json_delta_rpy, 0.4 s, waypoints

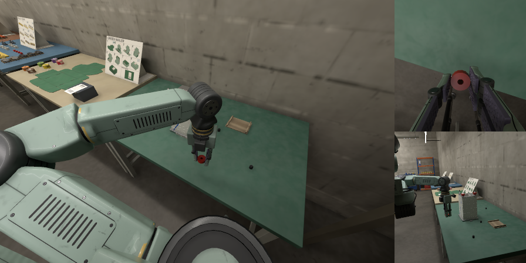R 524 91 133, 1 0 -100, 9 -100 0, 30. Base. Camera 234 23 571, 67 20 -71, 28 -96 0

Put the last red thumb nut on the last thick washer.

{"arm": {"position": {"x": 4.0, "y": 3.4, "z": 105.0}, "rotation": {"roll": -0.1, "pitch": 0.5, "yaw": 36.7}, "grip": 0.00}, "base": {"forward": 0.2, "left": 0.1, "turn_left": 0.0}}
